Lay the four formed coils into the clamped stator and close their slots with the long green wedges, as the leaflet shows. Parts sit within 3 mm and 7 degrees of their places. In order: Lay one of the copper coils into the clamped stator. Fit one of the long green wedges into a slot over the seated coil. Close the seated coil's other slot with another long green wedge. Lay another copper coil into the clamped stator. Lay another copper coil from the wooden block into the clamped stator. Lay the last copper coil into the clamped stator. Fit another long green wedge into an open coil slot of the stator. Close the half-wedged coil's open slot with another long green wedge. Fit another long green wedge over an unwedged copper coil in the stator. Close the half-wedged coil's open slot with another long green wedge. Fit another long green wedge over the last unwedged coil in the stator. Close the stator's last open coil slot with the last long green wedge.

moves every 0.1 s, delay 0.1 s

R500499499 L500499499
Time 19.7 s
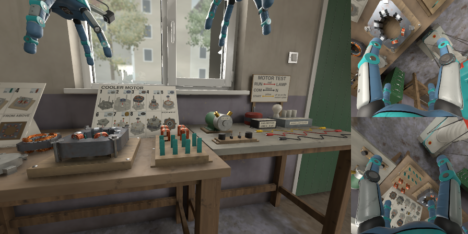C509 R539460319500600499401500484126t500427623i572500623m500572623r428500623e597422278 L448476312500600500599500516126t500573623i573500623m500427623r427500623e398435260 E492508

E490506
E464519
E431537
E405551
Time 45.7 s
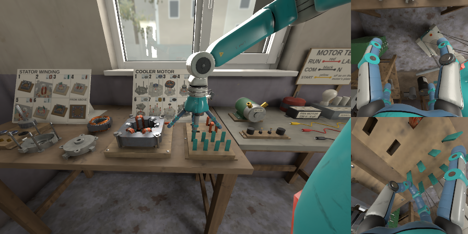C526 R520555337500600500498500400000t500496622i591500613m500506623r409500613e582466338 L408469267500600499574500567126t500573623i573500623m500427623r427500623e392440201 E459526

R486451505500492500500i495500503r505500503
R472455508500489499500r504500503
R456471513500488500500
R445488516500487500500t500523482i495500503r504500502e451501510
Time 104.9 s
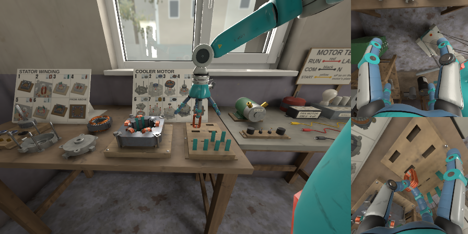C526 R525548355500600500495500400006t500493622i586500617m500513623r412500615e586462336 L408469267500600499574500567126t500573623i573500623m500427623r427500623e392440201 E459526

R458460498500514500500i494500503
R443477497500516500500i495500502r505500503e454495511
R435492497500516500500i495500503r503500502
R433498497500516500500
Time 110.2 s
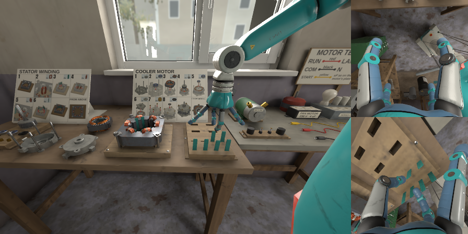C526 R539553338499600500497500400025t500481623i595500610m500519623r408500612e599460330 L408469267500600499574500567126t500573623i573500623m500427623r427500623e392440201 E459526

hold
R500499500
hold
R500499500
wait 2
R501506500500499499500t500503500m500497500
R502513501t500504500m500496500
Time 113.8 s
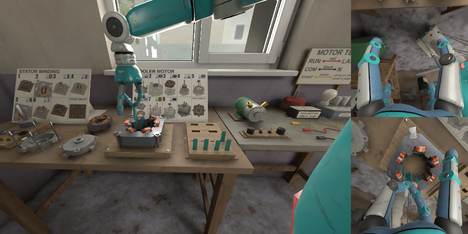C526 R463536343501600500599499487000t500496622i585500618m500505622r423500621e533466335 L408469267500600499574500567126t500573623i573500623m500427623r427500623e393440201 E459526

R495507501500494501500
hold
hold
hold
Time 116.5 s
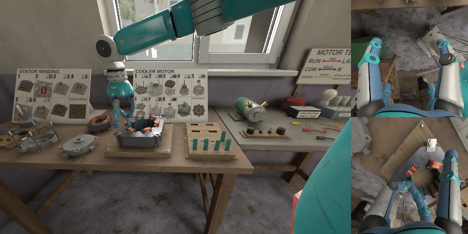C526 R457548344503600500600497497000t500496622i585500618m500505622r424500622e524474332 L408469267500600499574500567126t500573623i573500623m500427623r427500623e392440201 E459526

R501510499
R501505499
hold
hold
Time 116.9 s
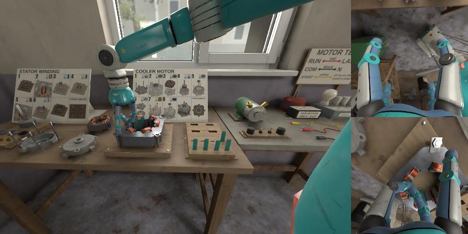C526 R457552344503600500600497497000t500496622i585500618m500505622r424500622e524477331 L408469267500600499574500567126t500573623i573500623m500427623r427500623e392440201 E459526

R500499499t500518487m500473478
Rt500506496m500489494
R501496500t500499500m500501500
R501492500t500498500m500502500
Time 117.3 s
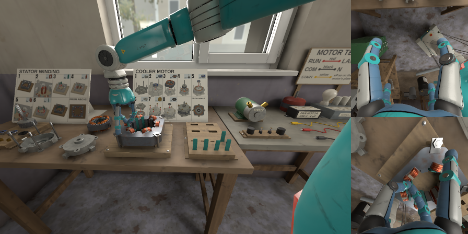C526 R457553344503600500600497497000t500495622i585500618m500506623r424500622e523477331 L408469267500600499574500567126t500573623i573500623m500427623r427500623e392440201 E459526

R501488499t500497500m500503500
R504484499500501500500t500497499m500503499
R518481498500508500500t500489500i506500496m500511499r490500495
R534481497500516501500t500490501i508500494m500510500r488500493
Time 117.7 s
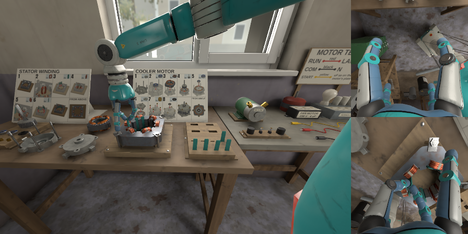C526 R457548344503600500600497497004t500492622i585500618m500509623r424500622e525474332 L408469267500600499574500567126t500573623i573500623m500427623r427500623e393440201 E459526

R550488496501524501500r489500493
R561496495500529500500t500497501i504500497r490500492
R565500494499531500500i504500497m500502501r489500491
R566501494500531500500t500499500i504500497
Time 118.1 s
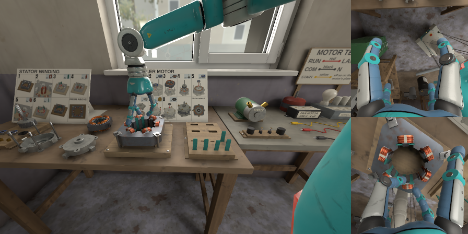C526 R477544342502600500593498464023t500482623i592500613m500518623r414500617e545467339 L408468267500600499574500567126t500573623i573500623m500427623r427500623e392440201 E459526

R566501493500531500500r493500494e559485499
R565501493500531500500i503500497e559486494
R565500493500531500500r497500497
R566500494500531500500r497500497
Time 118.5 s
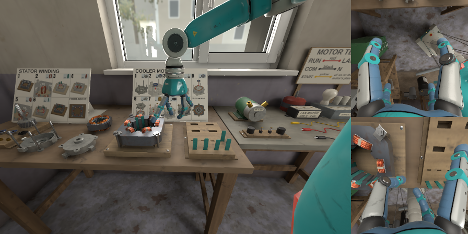C526 R506544340501600500567499426025t500481623i595500610m500519623r406500611e572461339 L408468267500600499574500567126t500573623i573500623m500427623r427500623e393440201 E459526

R565500495500531500500
R563502495500531500500r498500498
R558508494500529500500
R549514495500526500500
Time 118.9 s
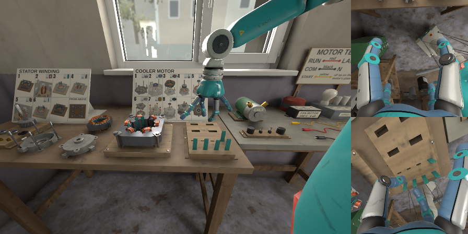C526 R534545338500600500525500403025t500481623i596500608m500519623r407500611e598457330 L408468267500600499574500567126t500573623i573500623m500427623r427500623e392440201 E459526

R530516497500517500500r498500498
R512515499500508500500
R503509500500503500500r498500498
Rr496500496
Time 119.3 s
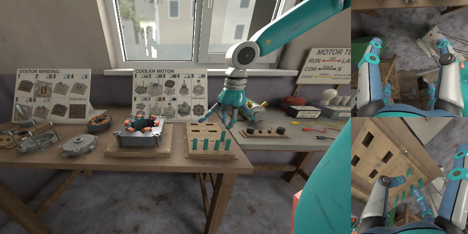C526 R548552337500600500498500400025t500481623i596500608m500519623r408500612e606457325 L408468267500600499574500567126t500573623i573500623m500427623r427500623e392440201 E459526

hold
hold
R500499500
hold
R500499500
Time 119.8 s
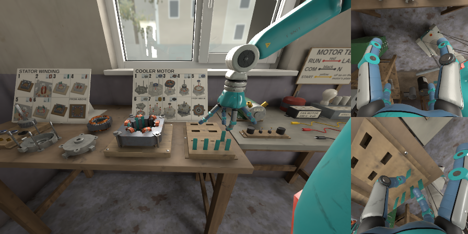C526 R548553337500600500497500400025t500481623i596500608m500519623r408500612e606457325 L408468267500600499574500567126t500573623i573500623m500427623r427500623e393440201 E459526

R500499500
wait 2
R501506501t500504500m500495500
R501513502
R501514502t500504500m500494500
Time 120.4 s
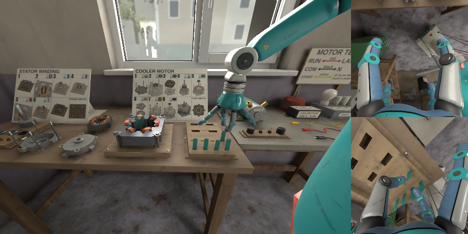C526 R548556338500600500498500400019t500484623i596500608m500516624r408500612e605459326 L408468267500600499574500567126t500573623i573500623m500427623r427500623e392440201 E459526

R501511501t500504500m500494499
R501507500t500504500m500494499e495501504
R501503500t500504500m500494500
R500500500501501500500t500504500
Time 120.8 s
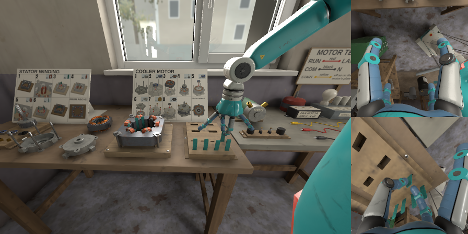C526 R549561339500600500497500400008t500488623i596500608m500510623r408500612e603460328 L408469267500600499574500567126t500573623i573500623m500427623r427500623e392440201 E459526

Rt500504500m500495500
Rt500504500m500494500
Rt500505500
Rt500501500m500498499
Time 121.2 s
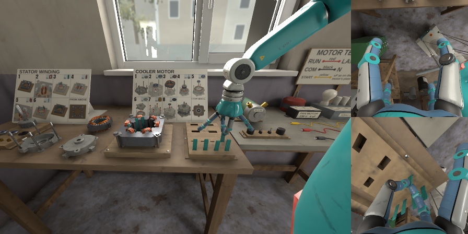C526 R549561338500600500497500400001t500492623i596500608m500506624r408500612e603460328 L408469267500600499574500567126t500573623i573500623m500427623r427500623e392440201 E459526

R500496499t500510494i498500502m500484489r497500498
R501490499t500519485i495500504m500471475r499500500
R501481500500499500500t500525479i495500504m500466466r503500502
R500467500500494500500t500524480i495500504m500467467r506500505
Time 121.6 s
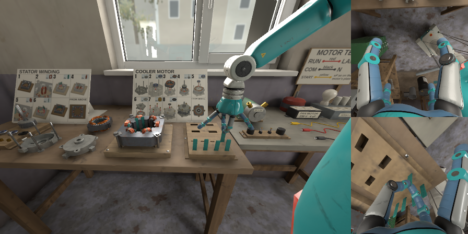C526 R549557338500600500497500400000t500494622i593500611m500504622r408500612e605459326 L408469267500600499574500567126t500573623i573500623m500427623r427500623e392440201 E459526

R497455500500487500500i495500504m500467468r506500504
R484451502500479500500t500523481i495500504r503500502
R469455504500473500500i494500504r502500501
R453472506500471500500i494500504r504500503
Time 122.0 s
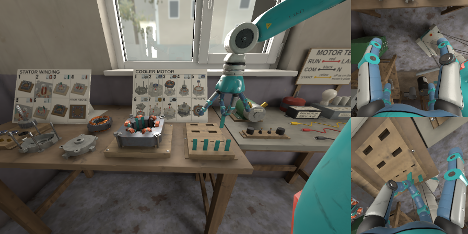C526 R544539339500600501521501402000t500494622i588500615m500504622r414500617e608454323 L408469267500600499574500567126t500573623i573500623m500427623r427500623e392440201 E459526

R442490508500472499500i494500504r505500503e452505531
R437498509500474499500i494500503r504500502e442507531
R437499509500474500500i495500503r501500500e443506524
R438499508500474501500r501500500
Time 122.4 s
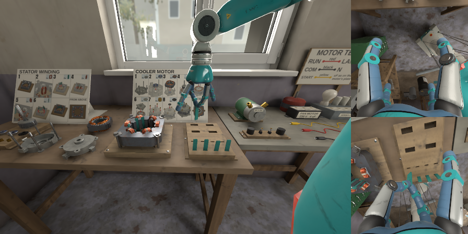C526 R519535342501600500559500419000t500494622i581500620m500504622r419500620e589455334 L408469267500600499574500567126t500573623i573500623m500427623r427500623e392440201 E459526

R438498508500475501500i496500502r503500501
R438499508500475500500i498500501r504500502
R438499508501474500500r505500502
R438498508501474501500
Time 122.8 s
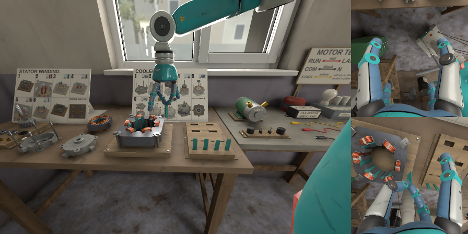C526 R491535346501600500586499448000t500494622i578500621m500504622r422500620e563459340 L408468267500600499574500567126t500573623i573500623m500427623r427500623e392440201 E459526

R439499508501474501500
R444501507501475500500
R452504507501478500500
R469508505500484501500
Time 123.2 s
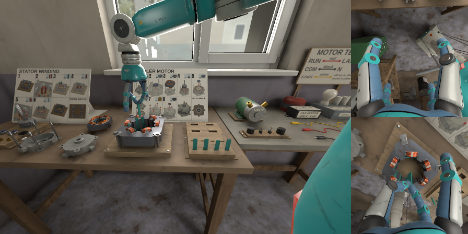C526 R465535349501600500599499484000t500494622i578500621m500504622r425500622e537465337 L408468267500600499574500567126t500573623i573500623m500427623r427500623e393440201 E459526

R486511502500490501500
R496507501501495500500
hold
hold
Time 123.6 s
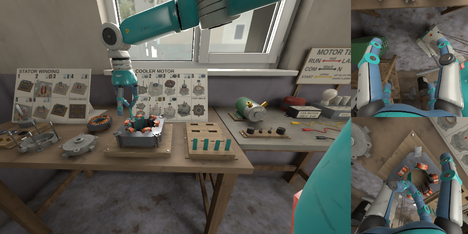C526 R458539350500600500600500497000t500494622i578500621m500504622r425500622e527470333 L408468267500600499574500567126t500573623i573500623m500427623r427500623e392440201 E459526

hold
R501498500500500501500
hold
R500500499
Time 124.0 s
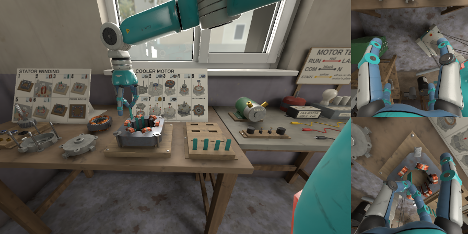C526 R459539350500600500600500497000t500494622i578500621m500504622r425500622e528470333 L408468267500600499574500567126t500573623i573500623m500427623r427500623e392440201 E459526

R498504499500500501500
R498506499499500502500
R499506499
R500504499
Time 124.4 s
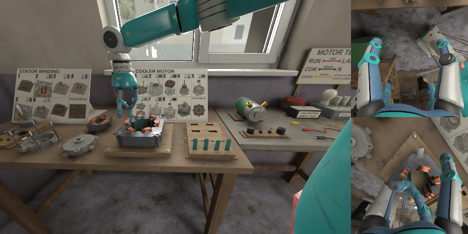C526 R458541350498600499600502497000t500494622i578500621m500504622r425500622e527471333 L408468267500600499574500567126t500573623i573500623m500427623r427500623e393440201 E459526

R500503499
R500503499
R500503499
hold
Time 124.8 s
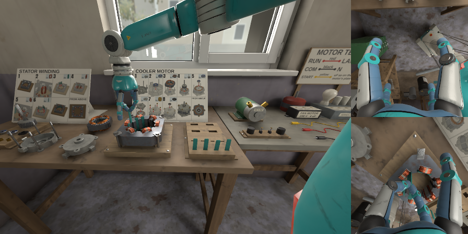C526 R457543350498600499600502497000t500494622i578500621m500504622r425500622e527473333 L408468267500600499574500567126t500573623i573500623m500427623r427500623e393440201 E459526

hold
R501499499
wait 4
R501498499
hold
hold
R501502499
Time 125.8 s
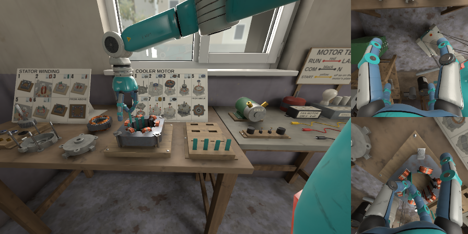C526 R457544350498600499600502497000t500494622i578500621m500504622r425500622e527473333 L408468267500600499574500567126t500573623i573500623m500427623r427500623e392440201 E459526

R501507499
R501512499
R500513499
R500512499
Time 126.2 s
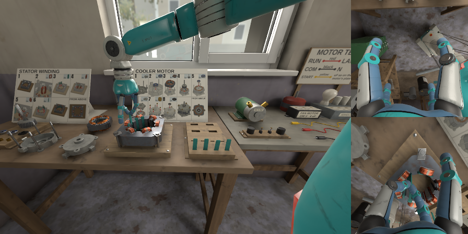C526 R458547350498600499600502497000t500494622i578500621m500504622r425500622e527475333 L408468267500600499574500567126t500573623i573500623m500427623r427500623e392440201 E459526

R501509499
R501505499
hold
hold
